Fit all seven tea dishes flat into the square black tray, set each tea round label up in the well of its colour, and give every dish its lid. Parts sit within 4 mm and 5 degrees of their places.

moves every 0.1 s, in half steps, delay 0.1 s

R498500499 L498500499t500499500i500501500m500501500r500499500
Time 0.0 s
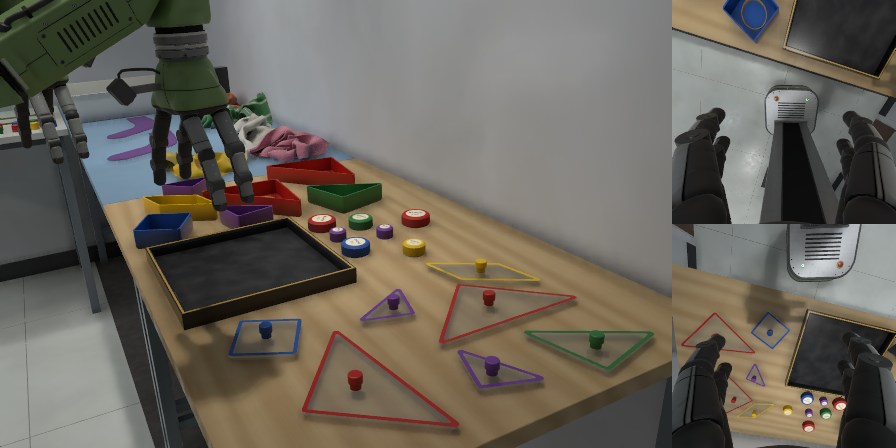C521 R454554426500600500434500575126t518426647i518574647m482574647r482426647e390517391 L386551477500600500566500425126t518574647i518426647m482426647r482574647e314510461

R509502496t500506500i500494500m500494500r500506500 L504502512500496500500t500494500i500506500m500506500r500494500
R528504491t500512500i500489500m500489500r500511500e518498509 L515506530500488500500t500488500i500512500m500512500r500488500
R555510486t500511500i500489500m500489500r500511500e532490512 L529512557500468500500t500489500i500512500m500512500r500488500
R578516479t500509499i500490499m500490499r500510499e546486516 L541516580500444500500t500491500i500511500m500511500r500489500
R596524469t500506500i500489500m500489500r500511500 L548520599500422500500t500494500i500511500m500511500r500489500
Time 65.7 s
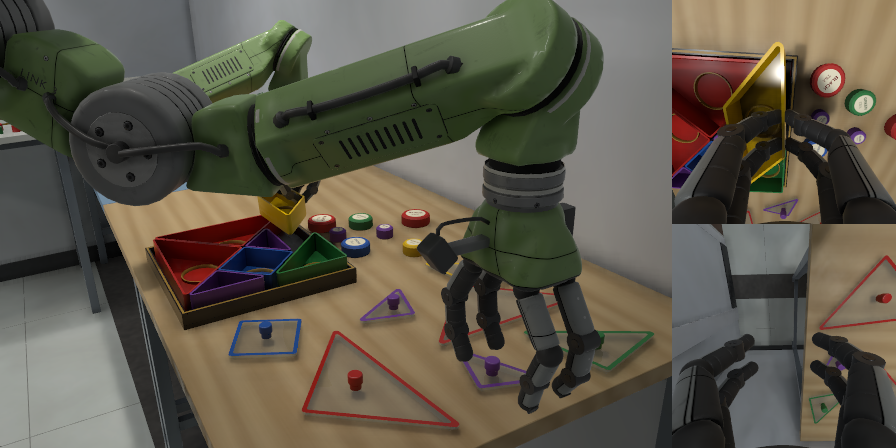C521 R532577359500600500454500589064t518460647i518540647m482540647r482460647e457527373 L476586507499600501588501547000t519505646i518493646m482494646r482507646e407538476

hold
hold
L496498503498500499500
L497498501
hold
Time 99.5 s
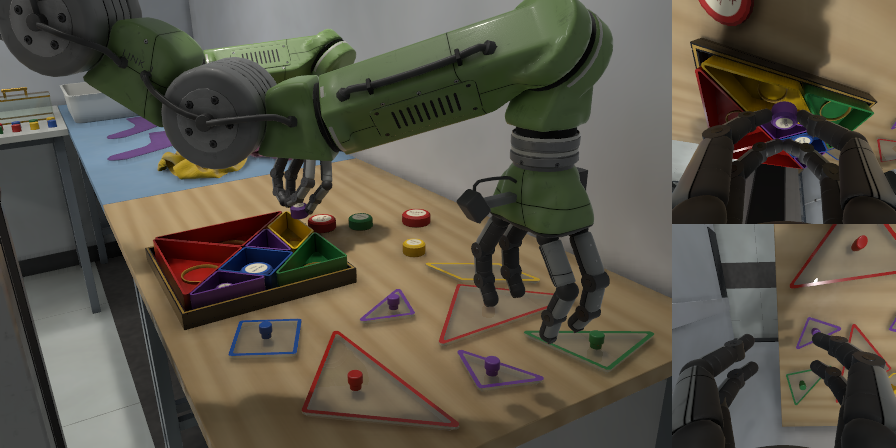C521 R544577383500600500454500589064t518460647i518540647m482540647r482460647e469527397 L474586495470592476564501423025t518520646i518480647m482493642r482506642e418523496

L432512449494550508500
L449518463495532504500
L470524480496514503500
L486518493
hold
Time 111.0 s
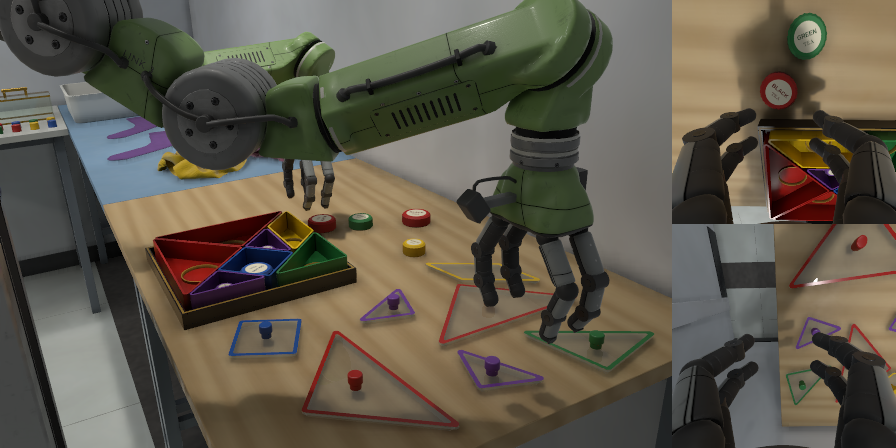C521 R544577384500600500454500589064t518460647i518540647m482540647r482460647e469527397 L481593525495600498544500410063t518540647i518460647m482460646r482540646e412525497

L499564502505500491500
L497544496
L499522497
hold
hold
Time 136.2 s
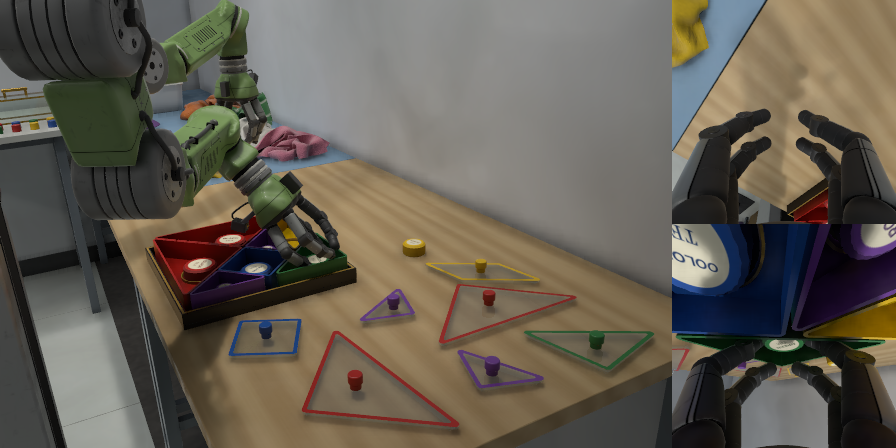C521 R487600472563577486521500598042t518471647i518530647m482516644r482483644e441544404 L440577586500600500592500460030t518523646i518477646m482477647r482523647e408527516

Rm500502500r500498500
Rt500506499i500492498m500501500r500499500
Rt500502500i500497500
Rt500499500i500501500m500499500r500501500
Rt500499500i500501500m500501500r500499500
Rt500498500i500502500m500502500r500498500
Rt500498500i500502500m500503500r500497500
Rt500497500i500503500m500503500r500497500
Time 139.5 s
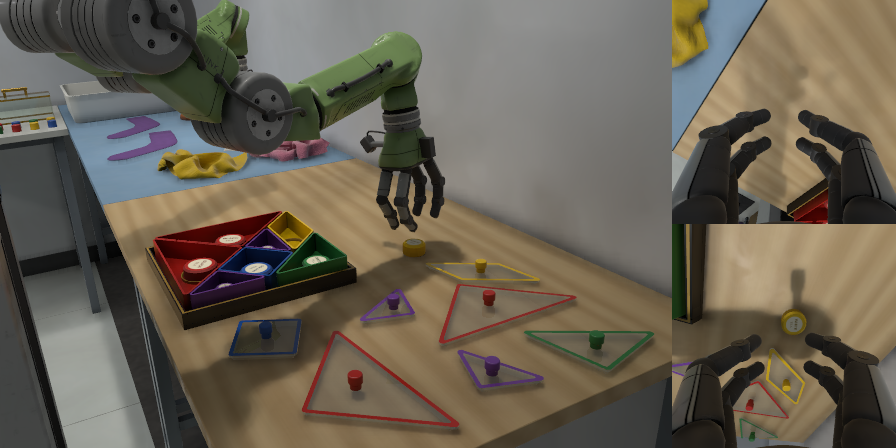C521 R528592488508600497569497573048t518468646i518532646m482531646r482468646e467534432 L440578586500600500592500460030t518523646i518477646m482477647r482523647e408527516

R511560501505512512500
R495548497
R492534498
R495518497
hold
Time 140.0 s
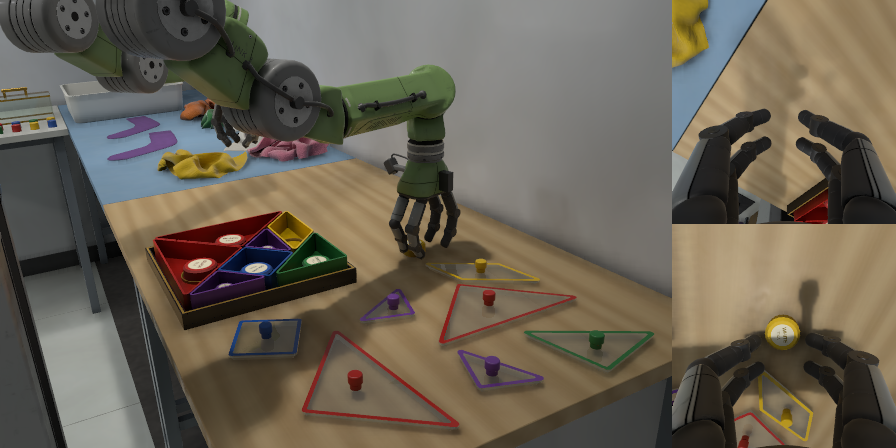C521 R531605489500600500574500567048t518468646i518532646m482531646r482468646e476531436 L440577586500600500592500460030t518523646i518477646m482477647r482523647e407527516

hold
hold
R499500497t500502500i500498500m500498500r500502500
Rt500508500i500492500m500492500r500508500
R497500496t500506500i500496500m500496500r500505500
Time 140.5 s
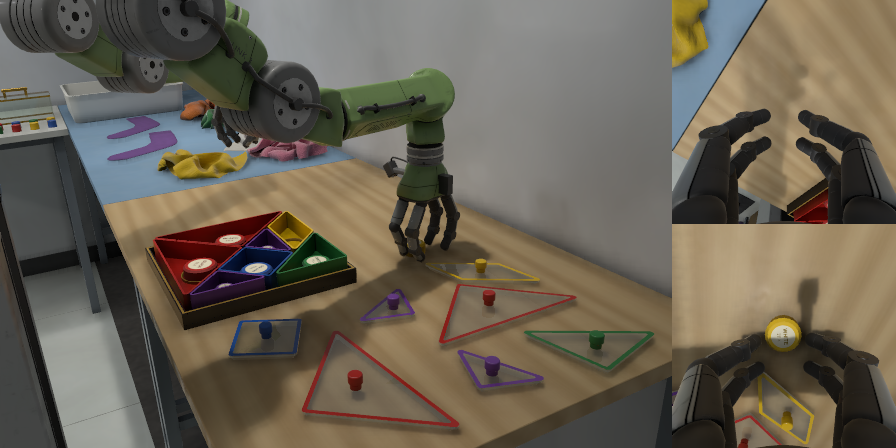C521 R531605489500600500574500567046t518469646i518531646m482531646r482469646e475531436 L440577586500600500592500460030t518523646i518477646m482477647r482523647e407527516

Ri500494499m500494499r500506499
Ri500499500m500499500r500501500
Rt500504500i500496500m500496500r500504500
Rt500499501i500501501m500497501
Rt500499500r500504500
Rt500504499i500494499m500497499r500504499
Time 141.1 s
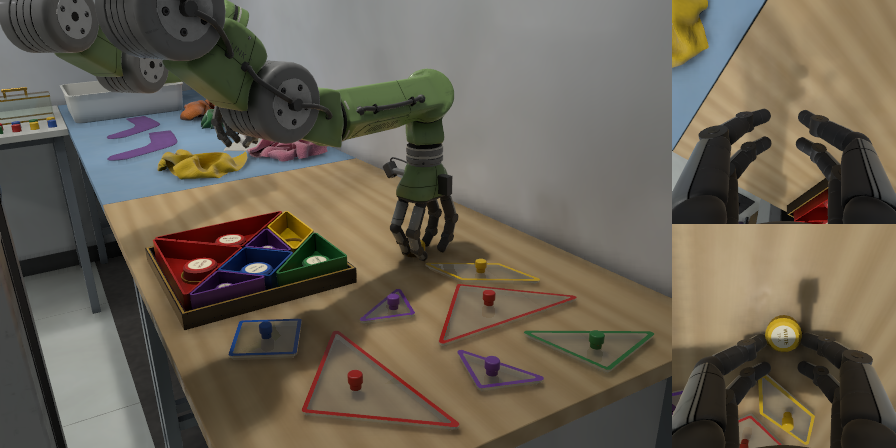C521 R531606489500600500574500567036t518474647i518526647m482523646r482476646e475531436 L440577586500600500592500460030t518523646i518477646m482477647r482523647e407527516

R499496497t500510497i500486496m500490497r500510497
R499478497m500490497r500510497
R498456499500498500500t500509498
R493428501500484500500t500510498i500487497m500496499r500504499
R478414504500468500500i500486496m500497499r500503499
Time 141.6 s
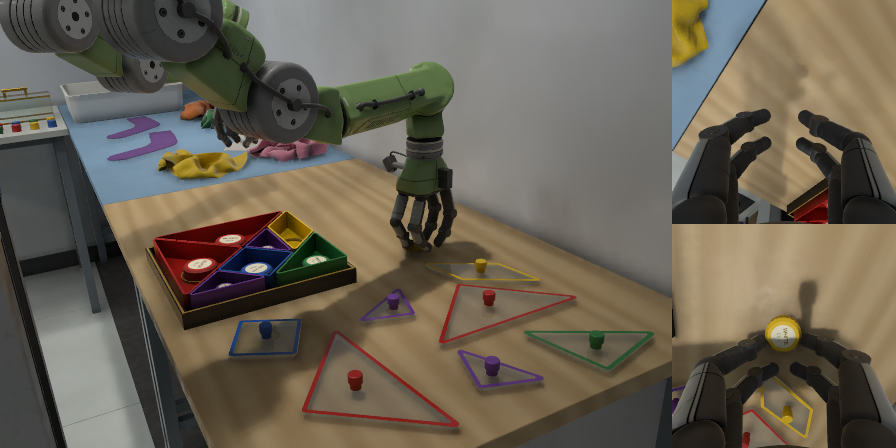C521 R531601489500600500574500567033t518475646i518525646m482513644r482487643e475531435 L440578586500600500592500460030t518523646i518477646m482477647r482523647e407527516

R437434513500444500500t500511497i500484496m500496499r500504499
R398464524500426500500t500512496i500482494m500495498r500505498
R376486531499414502500r500503499
R375494533499408502500i500483495m500499500r500501500
R375500533499408502500t500510497i500484496m500501501r500499501
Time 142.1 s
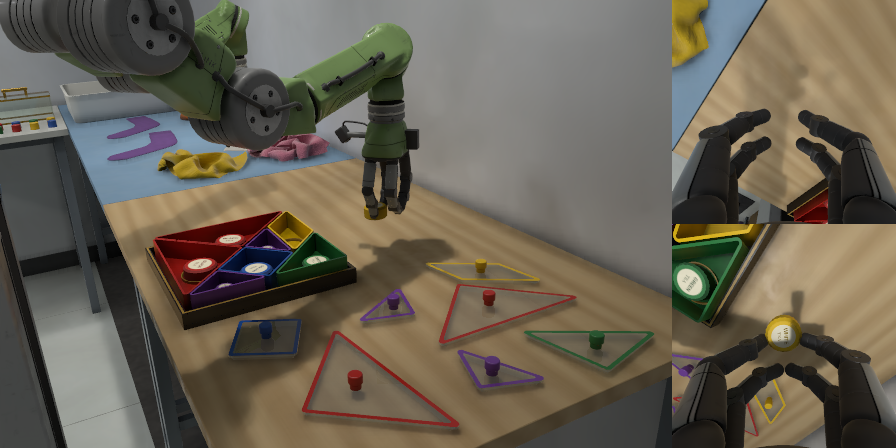C521 R513588494501600500531499595033t518476647i518524646m482508642r482492642e464533433 L440577586500600500592500460030t518523646i518477646m482477647r482523647e407527516

R376502531499412502500i500485496m500502501r500498501
R384504528499424502500t500509497i500486496m500503501r500497501
R400508525501440503500i500487497m500503501r500497501
R430518518502464501500t500508498i500488497m500503501r500497501
R460524509502484501500t500509497i500486496m500501500r500499500
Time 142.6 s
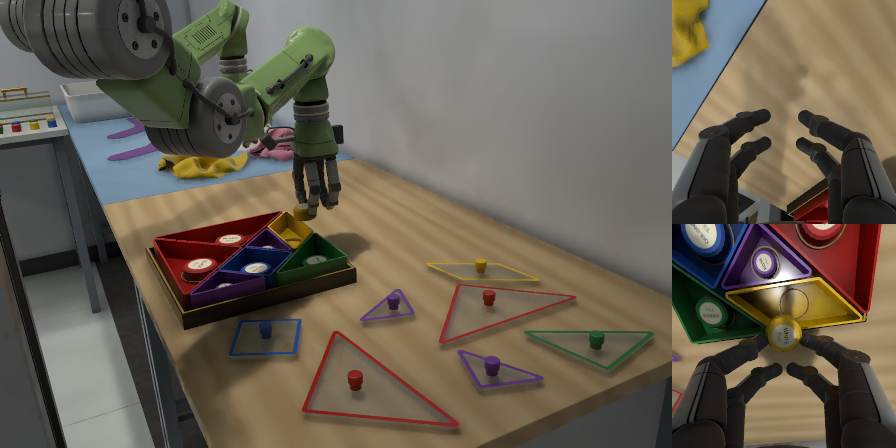C521 R483589502500600500462500592033t518476647i518525647m482510643r482490643e453535431 L440577586500600500592500460030t518523646i518477646m482477647r482523647e408527516

R481518502499494502500i500485495m500499499r500501499
hold
Rt500511497i500484495m500498499r500502499
Rt500512496i500483495m500497499r500503499
Rm500497499r500503499
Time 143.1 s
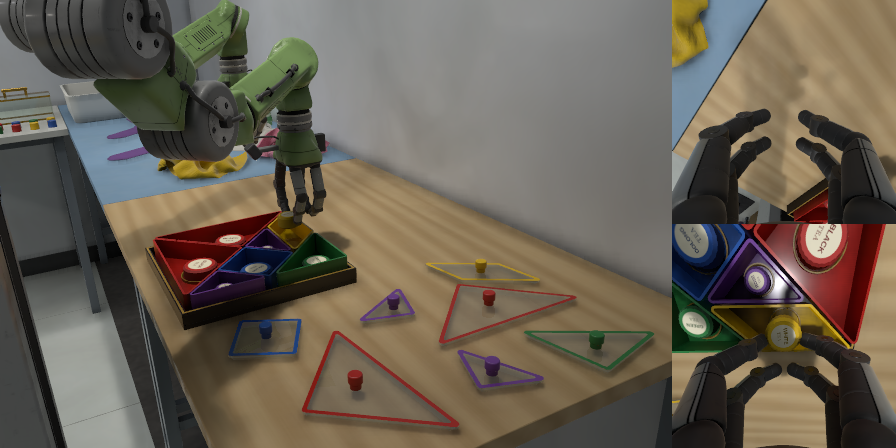C521 R478592503500600499454500589033t518476647i518524647m482510642r482490642e451536431 L440578586500600500592500460030t518523646i518477646m482477647r482523647e408527516

hold
hold
R500514500
R500530500502502501500
R500538500
R499538497
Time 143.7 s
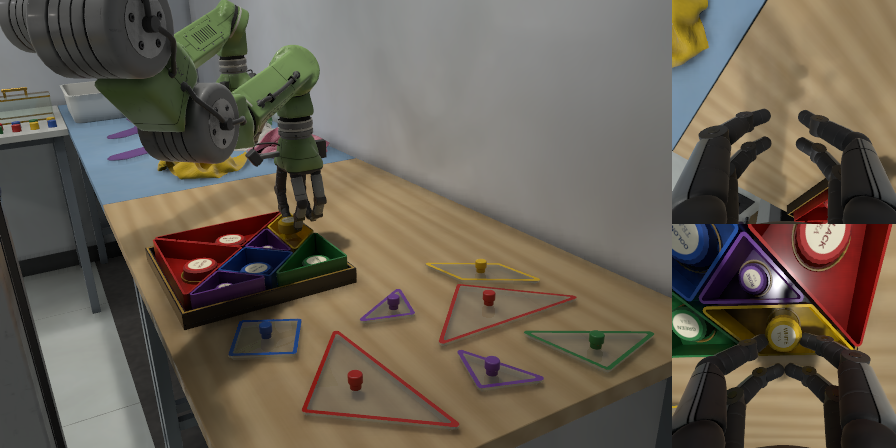C521 R478596504499600500455500589033t518476646i518524647m482508642r482492642e451536431 L440577586500600500592500460030t518523646i518477646m482477647r482523647e408527516

R499530497500500500500i500484495m500501500r500499500
R499520497
R499510497
hold
Ri500482494m500500501r500501500
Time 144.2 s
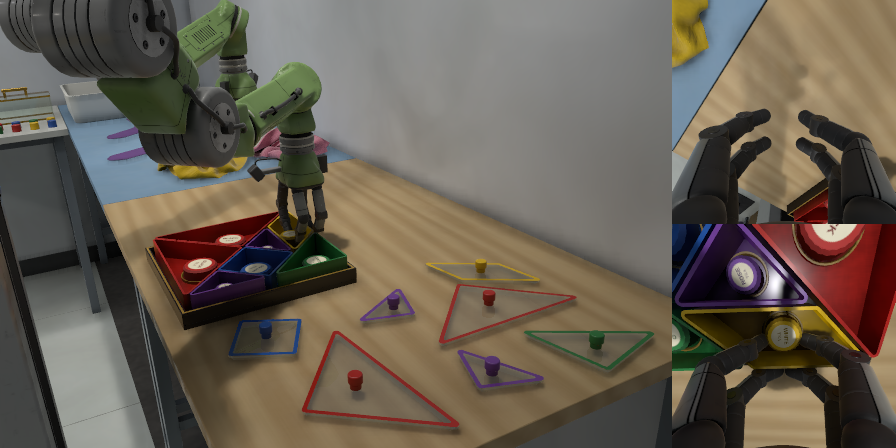C521 R478602504499600500455500589033t518476646i518524647m482508641r482492641e451538431 L440577586500600500592500460030t518523646i518477646m482477647r482523647e408527516

hold
Rt500509497i500487496
Rt500503499i500495499m500501500
Rt500499500i500501500r500499500
Rt500499500i500501500m500502500r500498500
Rt500498500i500502500m500503501r500497501
Rt500498500i500502500m500504501r500496501
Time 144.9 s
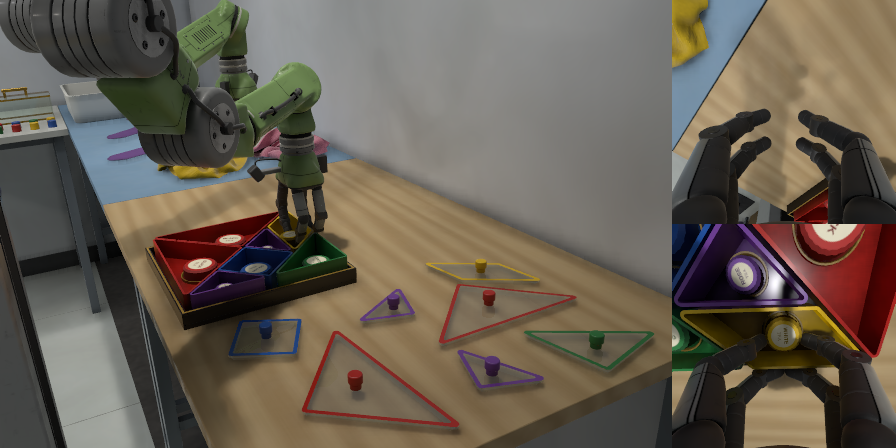C521 R478602504499600500455500589036t518474647i518526647m482508641r482492641e451538431 L440577586500600500592500460030t518523646i518477646m482477647r482523647e408527516

R499500497t500498500m500504501r500495501
Rt500499500m500505501r500495501
R499498497t500502500i500499500r500495501
R499490497m500504501
R499478497m500503501r500497501
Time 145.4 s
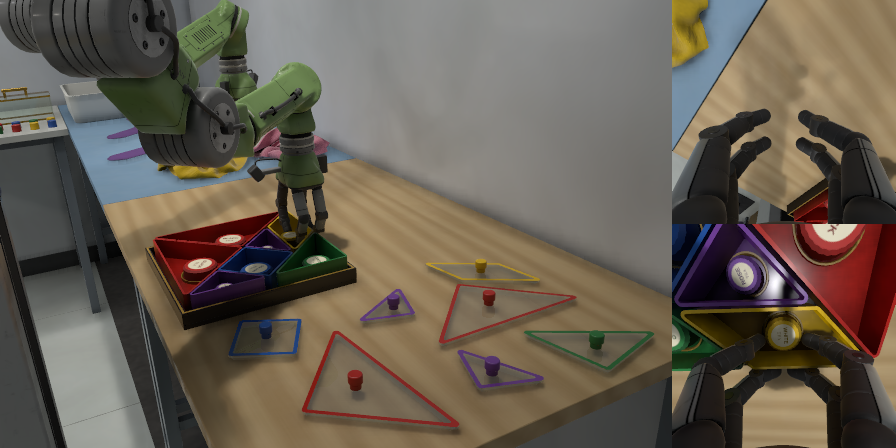C521 R478602504499600500455500589040t518472647i518528647m482511641r482488641e451538431 L440577586500600500592500460030t518523646i518477646m482477647r482523647e408527516

R499462497m500507503r500493503
R499454497m500509504r500491504
R499456497t500499500m500510503r500491503
R499464497m500507502r500493502
R500478500
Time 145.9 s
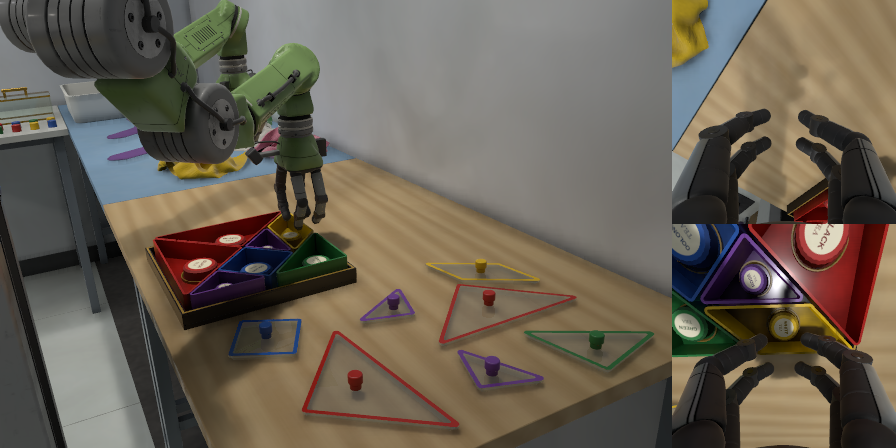C521 R478594504499600500455500589037t518474647i518527647m482521645r482479645e451536431 L440577586500600500592500460030t518523646i518477646m482477647r482523647e408527516

R500492500m500503501r500497501
hold
hold
R515496483500496500500t500503500i500497500m500498500r500502500
R535494466500490500500t500502500i500497500
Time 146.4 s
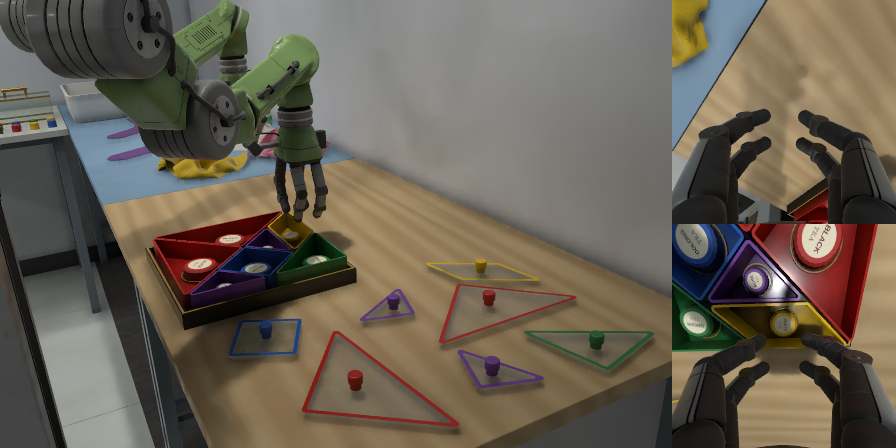C521 R478591504499600500455500589038t518473647i518527647m482526646r482474646e451535432 L440578586500600500592500460030t518523646i518477646m482477647r482523647e408527516

R560494445500476500500t500505499i500491498m500492498r500508498e510494471 Le502502501
R579496430500464500500t500501500i500499500m500499500r500500501
R595500416500450500500t500505499i500494498m500494499r500506499
R602502411500440500500t500501501i500501501m500501501r500499501
R605500410501434498500t500503499i500495499m500496499r500505499
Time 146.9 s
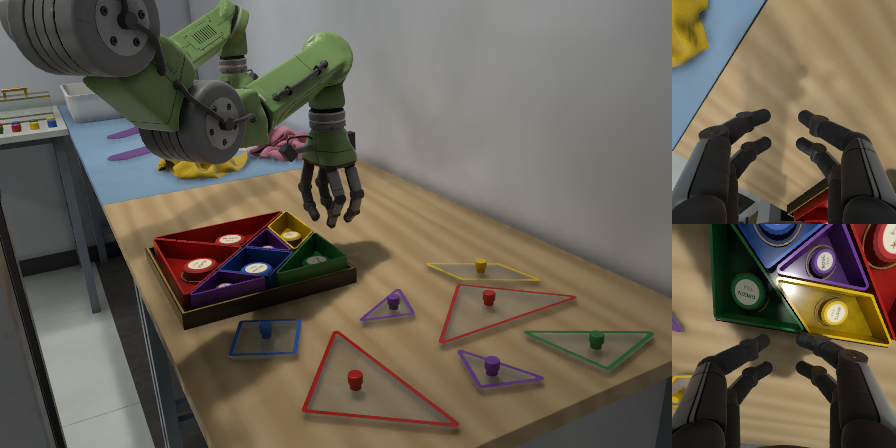C521 R494590490499600500434499575028t518478646i518521646m482521646r482478646e454535424 L440577586500600500592500460030t518523646i518477646m482477647r482523647e408527516

R605498410501430498500t500499501i500502501m500502501r500498501
R604500407499428497500
R606498408499428497500
R606498408499430497500r500499500
R606500408501434498500
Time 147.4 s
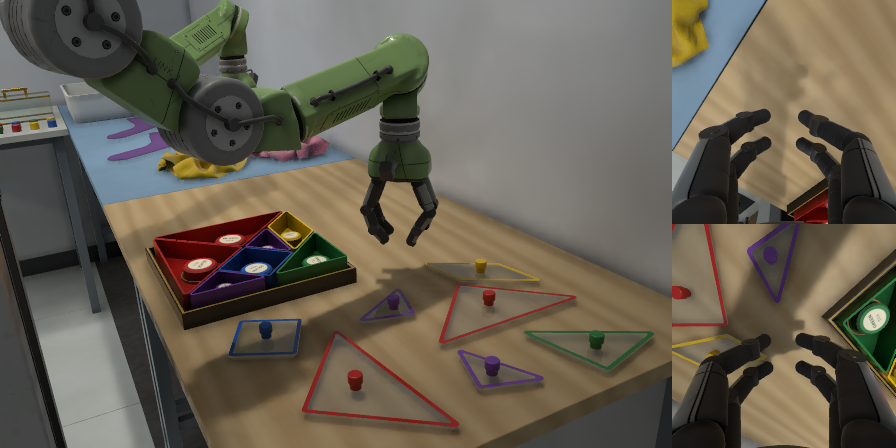C521 R521591467499600500403499523027t518478647i518521646m482521647r482478647e461532419 L440577586500600500592500460030t518523646i518477646m482477647r482523647e408527516

R602508411501440498500
R594520418499448497500
R564542445499464497500
R530558473499480497500
R507556490499492497500
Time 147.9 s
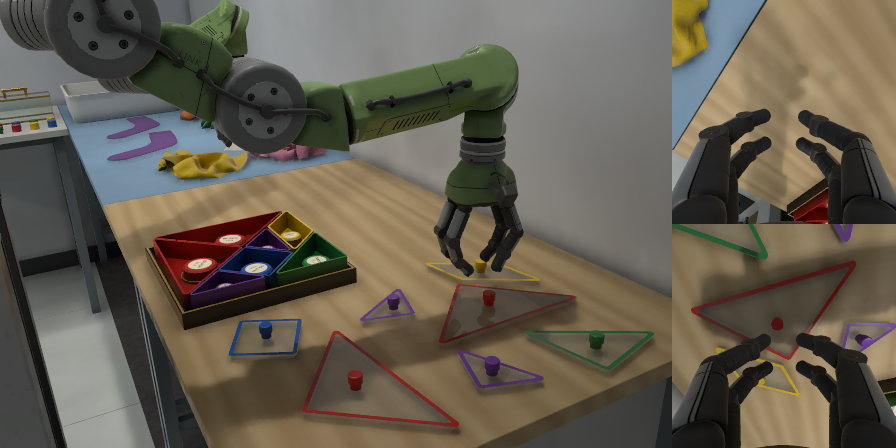C521 R545595447499600501403499475027t518478647i518522647m482522647r482478647e474529417 L440577585500600500592500460030t518523646i518477646m482477647r482523647e407527516

R501540498
R499518502
R497506501
hold
hold
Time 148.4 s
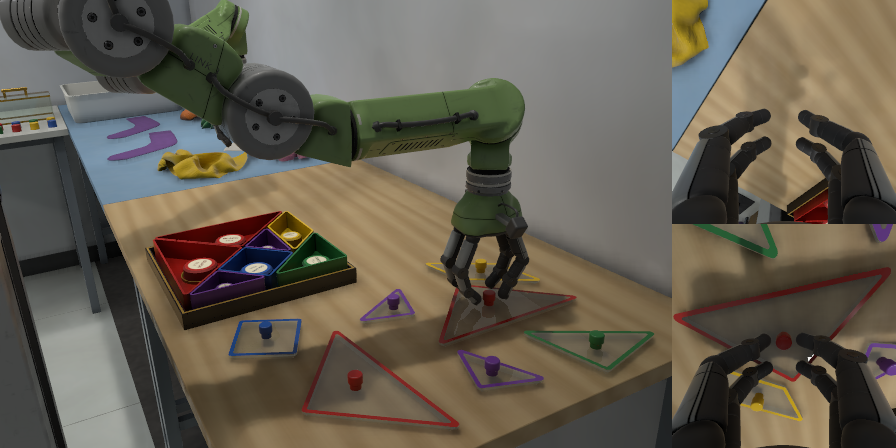C521 R546604446500600500404500472027t518478647i518522647m482522647r482478647e475531417 L440577586500600500592500460030t518523646i518477646m482477647r482523647e407527516

R498500499t500504500i500497500m500497500r500503500
R497502501t500506500i500495500m500495500r500505500
Rt500506500m500495500r500505500
Rt500506500i500495500m500495500r500505500
Rt500506500i500495500m500495500r500505500
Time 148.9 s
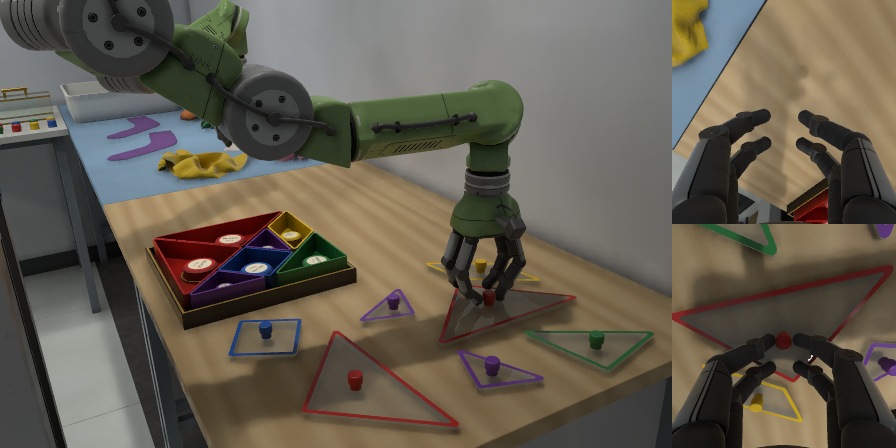C521 R546605446500600500404500472017t518484647i518517647m482517647r482483647e475531417 L440577586500600500592500460030t518523646i518477646m482477647r482523647e408527516

Rt500501499i500495500m500495500r500505500
Rt500500499i500500499m500495500r500505500
Rt500508497i500490496m500492497r500508497
Rt500516494i500482492m500485492r500515492
R499494497t500521491i500475488m500479488r500521488
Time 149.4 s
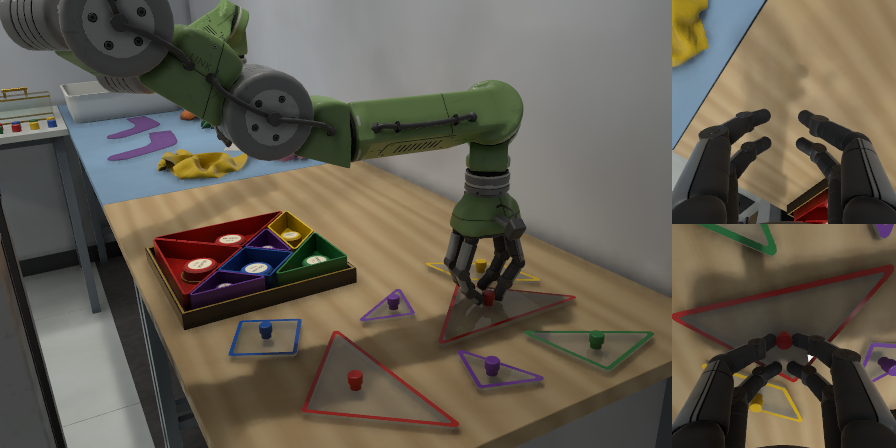C521 R546605446500600500404500472013t518486647i518516646m482508645r482492645e475531417 L440577586500600500592500460030t518523646i518477646m482477647r482523647e408527516

R499478497t500518491i500474488m500484491r500516491
R498456499t500518492
R493430501500508500500
R479414505500518500500
R441432515500530500500
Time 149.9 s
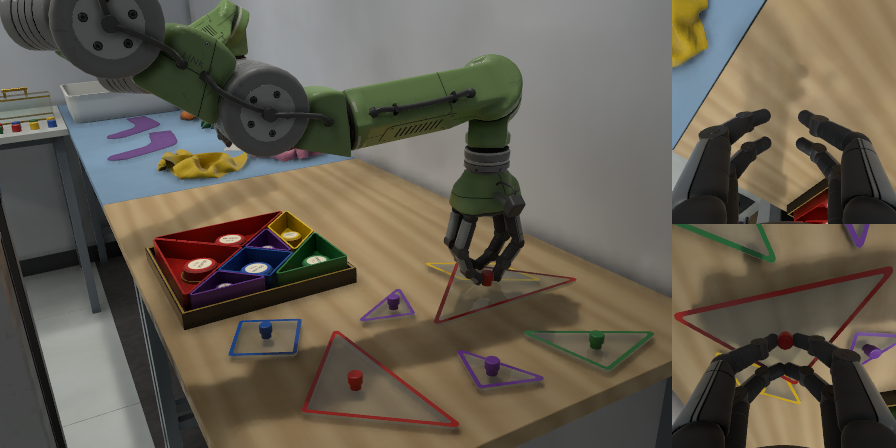C521 R545594446500600501403500475012t518488647i518516646m482505643r482495643e474530416 L440577586500600500592500460030t518523646i518477646m482477647r482523647e407527516

R400460525499540502500
R375484533499548502500
R372494535499552502500
R371500533499556502500
R373500534499560502500
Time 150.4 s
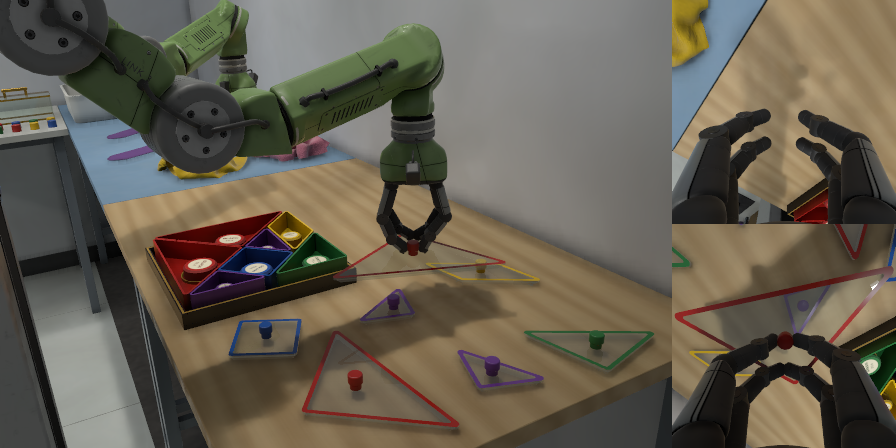C521 R519587453501600500401501514012t518488647i518516646m482505643r482495643e456533412 L440577586500600500592500460030t518523646i518477646m482477647r482523647e407527516

R373502534499562502500
R373502534501562503500
R372502531501562503500
R371500533501562503500
R371500533501560503500
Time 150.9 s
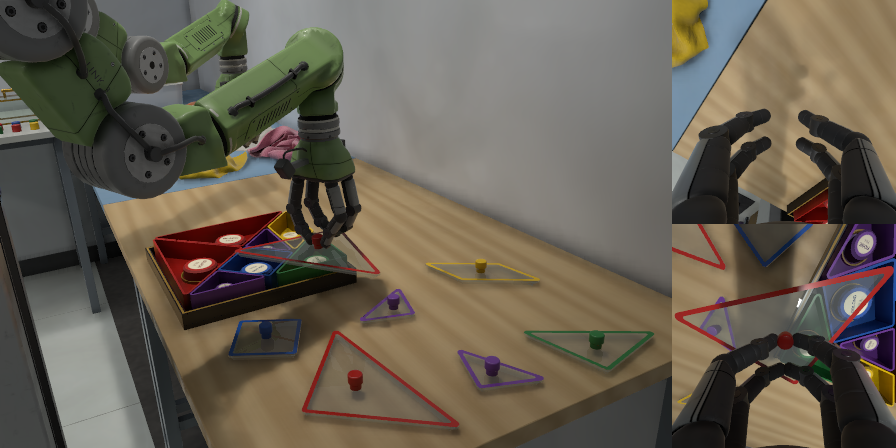C521 R487587462501600500423501563012t518488647i518516646m482505643r482495643e441536403 L440577586500600500592500460030t518523646i518477646m482477647r482523647e408527516

R373500534501558503500
R374502532501554503500
R374502532501548503500
R383504530501540503500
R397506526501532503500
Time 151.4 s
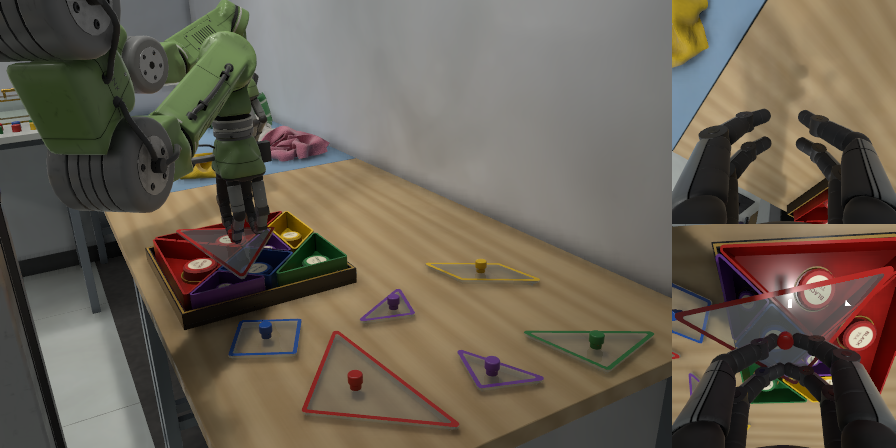C521 R455587471501600500460500591012t518488647i518516646m482505643r482495643e439539397 L440577586500600500592500460030t518523646i518477646m482477647r482523647e408527516

R426512518501522503500
R450516510
R476512503
hold
R499498497500500500500
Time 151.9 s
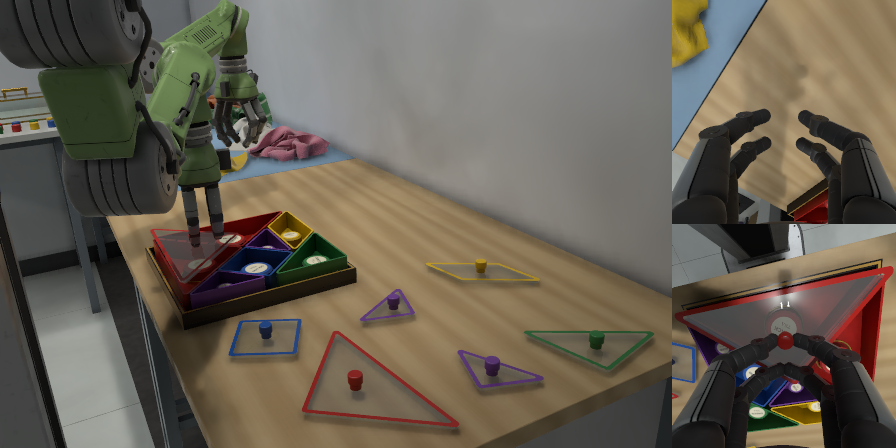C521 R441590475500600500472500596012t518488647i518516646m482505643r482495643e441541399 L440578586500600500592500460030t518523646i518477646m482477647r482523647e408527516

R499498497
hold
hold
hold
R499510497500500504500
R502522496499500506500
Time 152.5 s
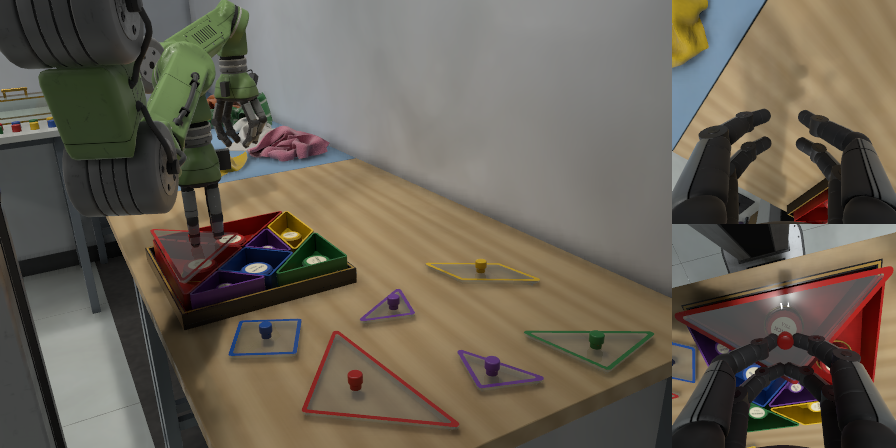C521 R441590475500600500472500596012t518488647i518516646m482505643r482495643e441541399 L440577586500600500592500460030t518523646i518477646m482477647r482523647e408527516

R502524496499500506500
R502518496
R499510497
hold
hold
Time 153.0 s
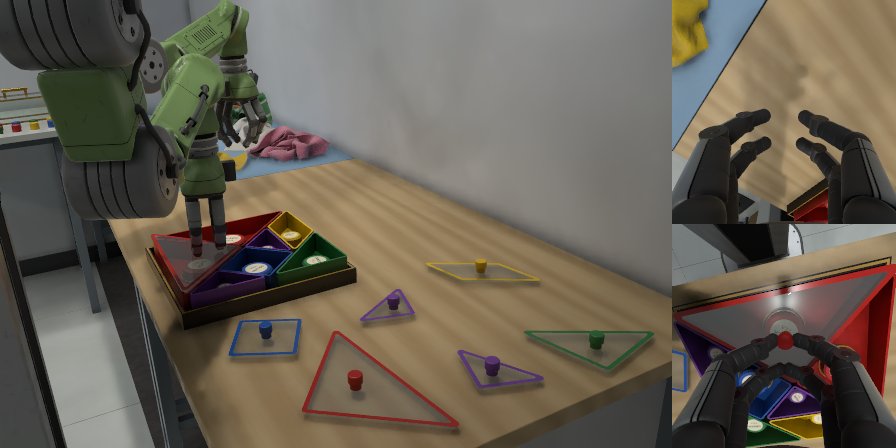C521 R441594475496600499472500596012t518488647i518516646m482505643r482495643e441542399 L440577586500600500592500460030t518523646i518477646m482477647r482523647e408527516

R499496497499500497500
R499488497500500496500
R497478496503502495500
R497472496504502493500
R498480495
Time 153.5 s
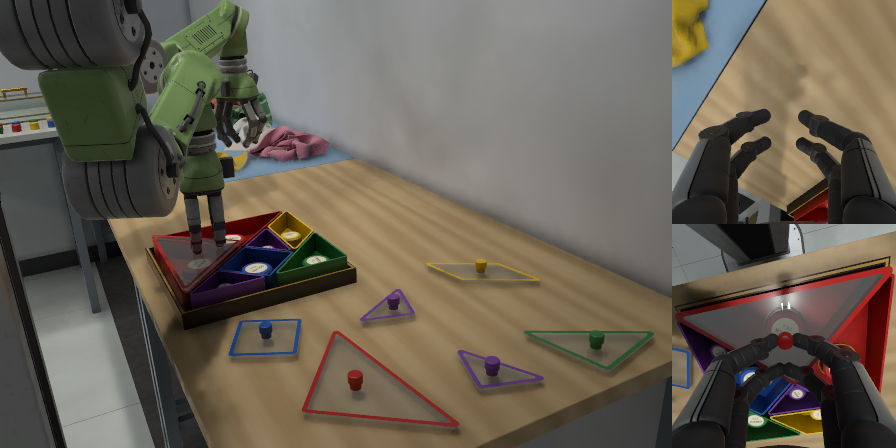C521 R441592475499600500472500596012t518488647i518516646m482505643r482495643e441542399 L440578586500600500592500460030t518523646i518477646m482477647r482523647e408527516

hold
hold
hold
hold
hold
hold
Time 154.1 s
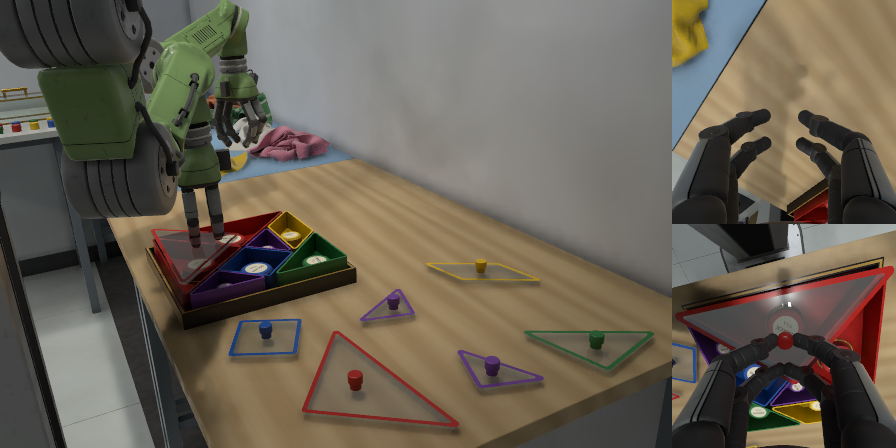C521 R441590475501600500472500596012t518488647i518516646m482505643r482495643e441541399 L440578586500600500592500460030t518523646i518477646m482477647r482523647e408527516

R512490490
R529480479
R552480464
R573484450
R590490438
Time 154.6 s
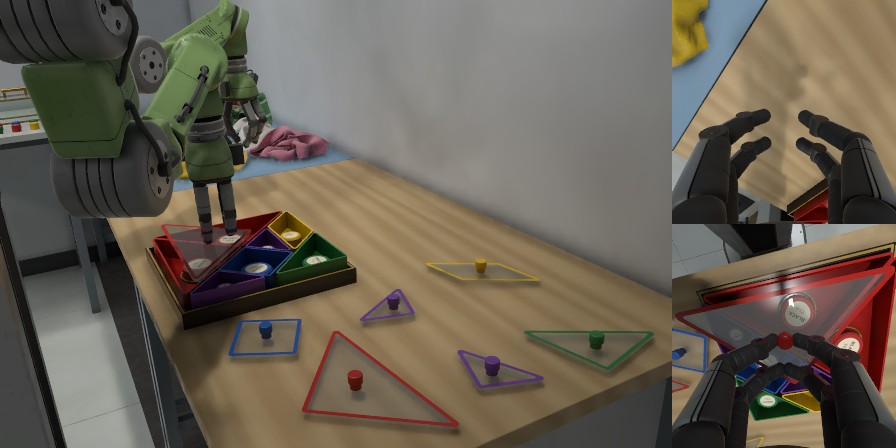C521 R449587470500600501472500596012t518488647i518516646m482505643r482495643e440540395 L440578586500600500592500460030t518523646i518477646m482477647r482523647e408527516

R602492433
R607494431
R607492431
R606492433
R604494434
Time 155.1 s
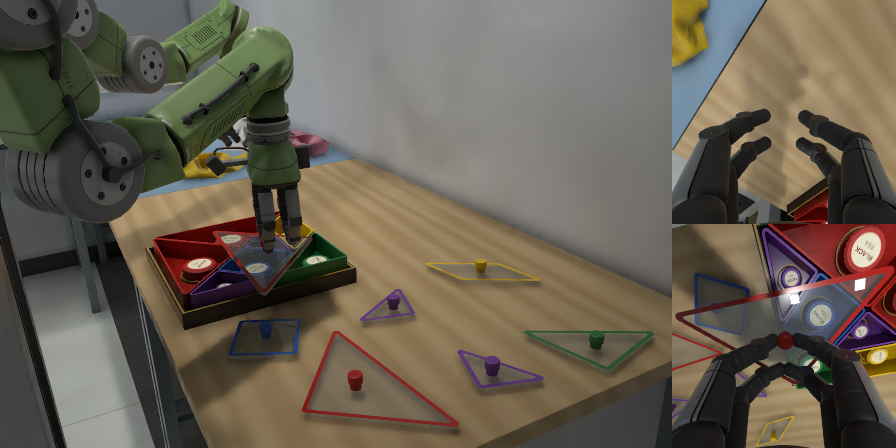C521 R475585454500600501472499596012t518488647i518516646m482505643r482495643e433538390 L440577586500600500592500460030t518523646i518477646m482477647r482523647e408527516

R595494437
R584494446
R564496459
R544496471
R523496482
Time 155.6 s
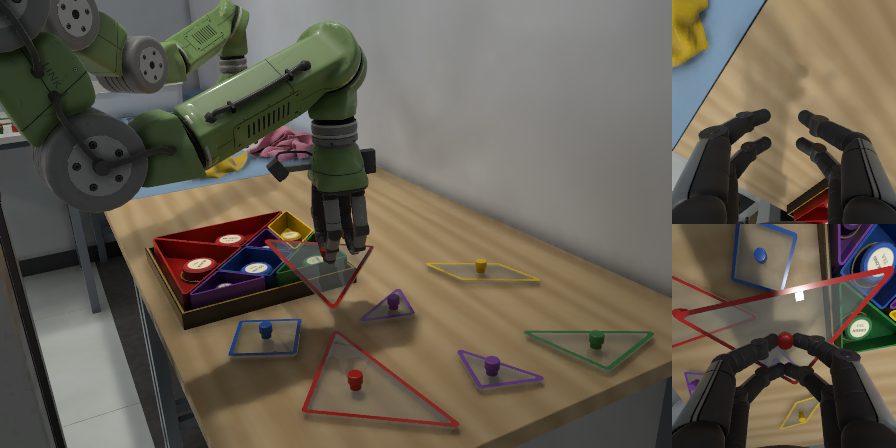C521 R496584440500600501472499596012t518488647i518516646m482505643r482495643e433537397 L440577586500600500592500460030t518523646i518477646m482477647r482523647e408527516

hold
hold
hold
hold
R485500517
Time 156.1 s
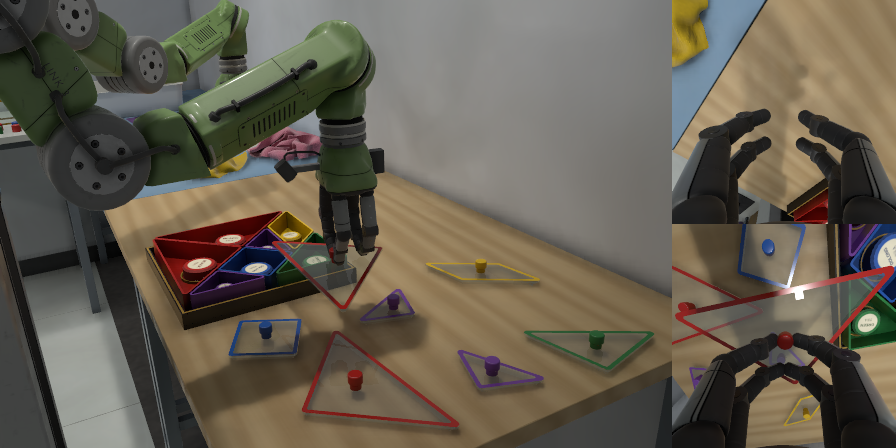C521 R498584439501600500472500596012t518488647i518516646m482505643r482495643e434537398 L440577586500600500592500460030t518523646i518477646m482477647r482523647e408527516

R469502538
R451502565
R437502583
R421504597
R411506603
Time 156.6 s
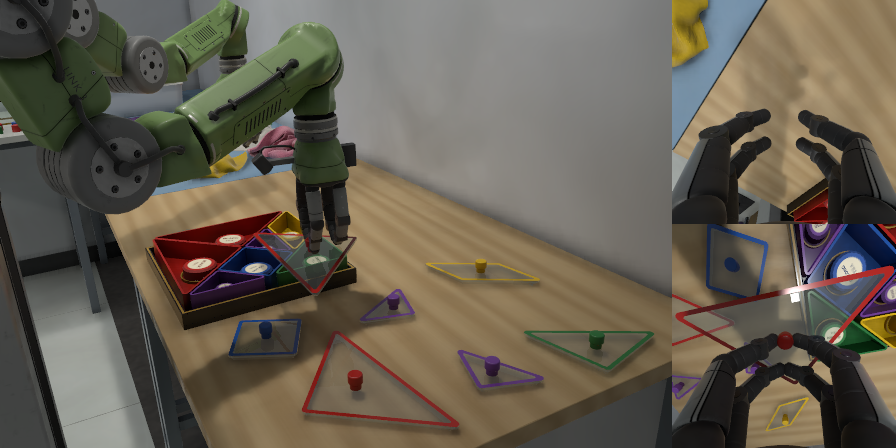C521 R488585454502600500472501596012t518488647i518516646m482505643r482495643e436538398 L440577586500600500592500460030t518523646i518477646m482477647r482523647e408527516

R405506602
R400504595501498503500
R389504580
R381504561
R383506518
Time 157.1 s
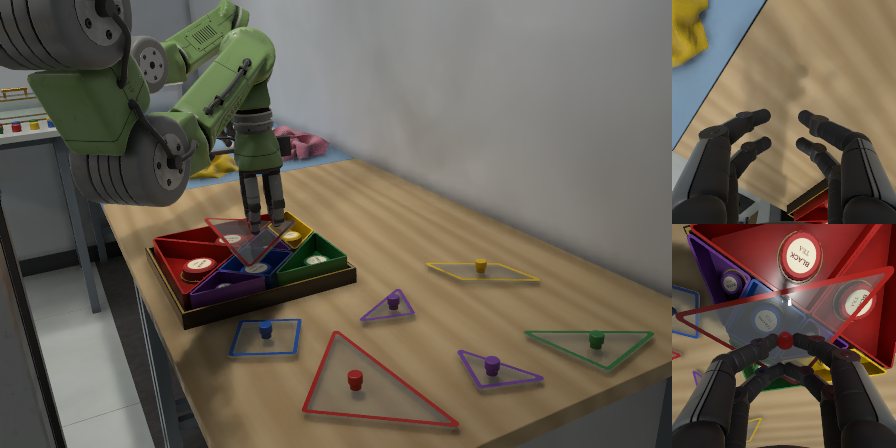C521 R462586478502600499471501596012t518488647i518516646m482505643r482495643e441540405 L440578586500600500592500460030t518523646i518477646m482477647r482523647e408527516

R392508483
R419514470
R447516475
R475512487
R491504495
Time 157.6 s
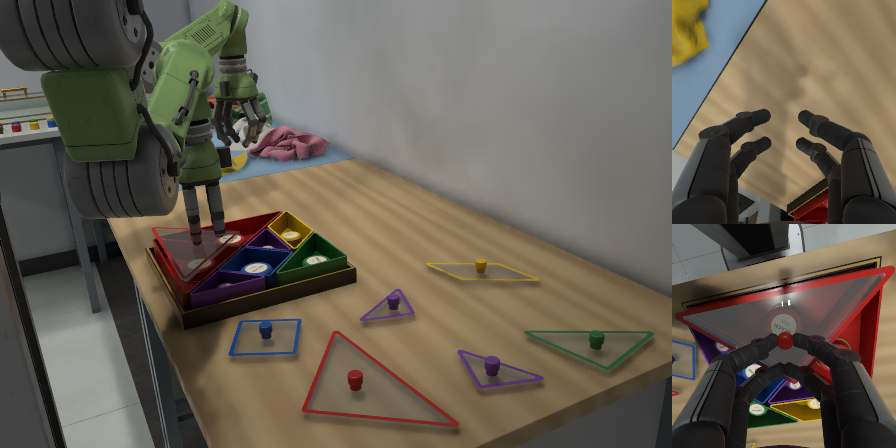C521 R440590475501600500471501596012t518488647i518516646m482505643r482495643e441542400 L440577585500600500592500460030t518523646i518477646m482477647r482523647e408527516

hold
hold
hold
hold
hold
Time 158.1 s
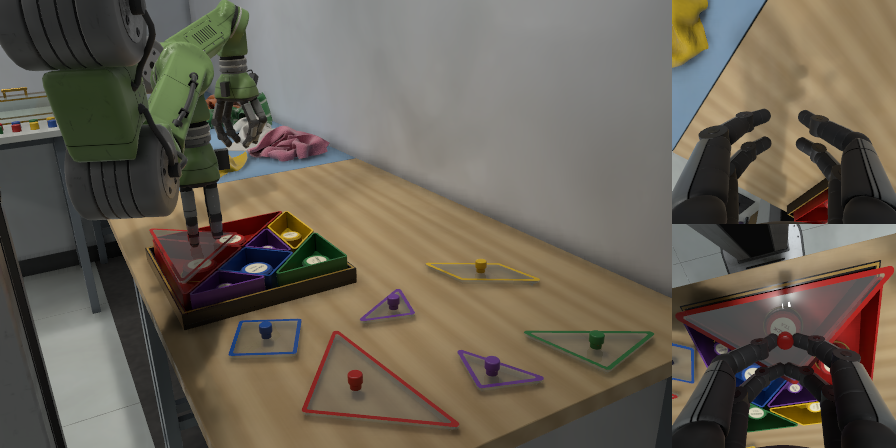C521 R440590476501600500471500596012t518488647i518516646m482505643r482495643e441542400 L440578586500600500592500460030t518523646i518477646m482477647r482523647e408527516

hold
hold
R502512496497502505500
R503522495495502509500
R502524496
R501518498
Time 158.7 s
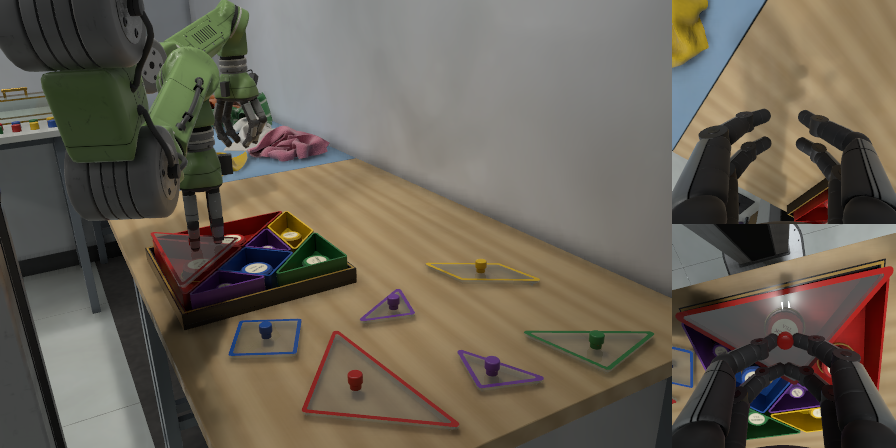C521 R440593475497600498472501596012t518488647i518516646m482505643r482495643e441543400 L440577586500600500592500460030t518523646i518477646m482477647r482523647e408527516

R499512497
hold
hold
hold
R500498496501500498500
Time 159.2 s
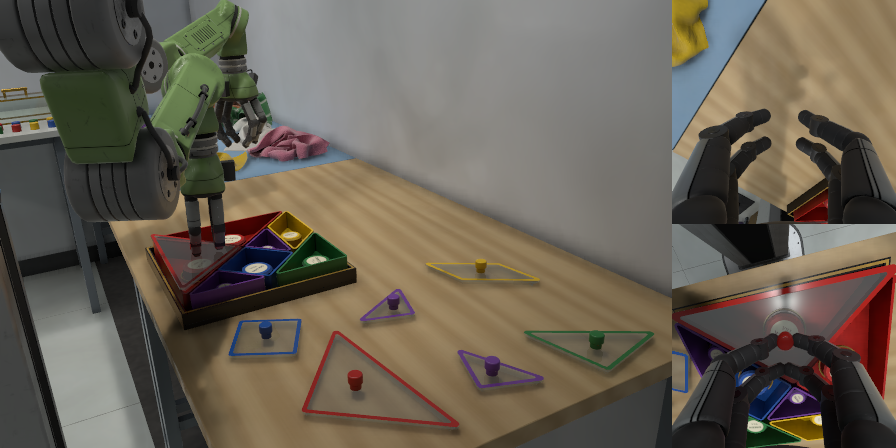C521 R441594475496600498472501596012t518488647i518515646m482505643r482495643e441543400 L440577585500600500592500460030t518523646i518477646m482477647r482523647e408527516

R500490496502500496500
R497480496503500495500
R496474498504500493500
R497482496
R497492496
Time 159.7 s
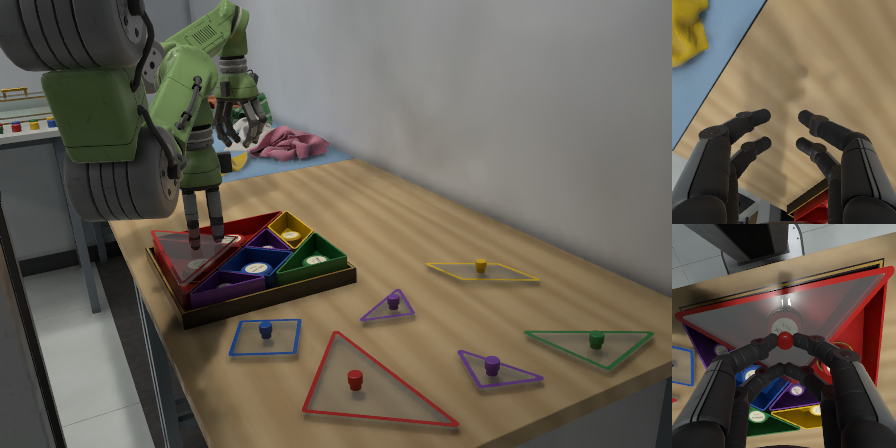C521 R441591475500600500472500596012t518488647i518516646m482505643r482495643e441543399 L440577586500600500592500460030t518523646i518477646m482477647r482523647e408527516

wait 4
R499498497
hold
hold
hold
R503510499498500504500
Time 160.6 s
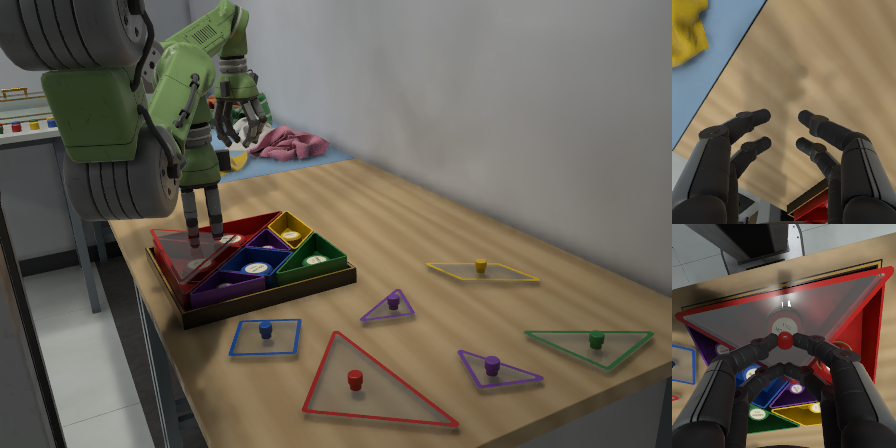C521 R440590475500600500472500596012t518488647i518516646m482505643r482495643e441542399 L440577586500600500592500460030t518523646i518477646m482477647r482523647e408527516

R507520499496498507500
R505524498
R503518499
R499510497
hold
